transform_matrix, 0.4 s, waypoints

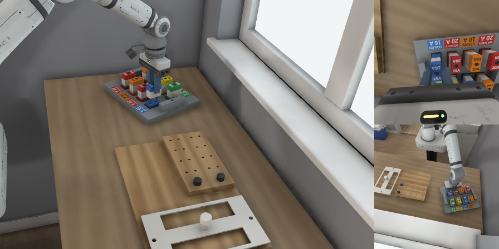R 637 310 91, 0 0 -100, -35 94 0, 23. Camera 309 -837 776, 31 76 -57, 94 -32 7
matrix: -0.936 -0.352 0.002 0.637 -0.352 0.936 0.000 0.310 -0.002 0.000 -1.000 0.091; gripper: 0.023

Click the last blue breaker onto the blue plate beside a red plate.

matrix: -0.936 -0.351 0.016 0.636 -0.351 0.936 0.000 0.310 -0.015 -0.005 -1.000 0.081; gripper: 0.000
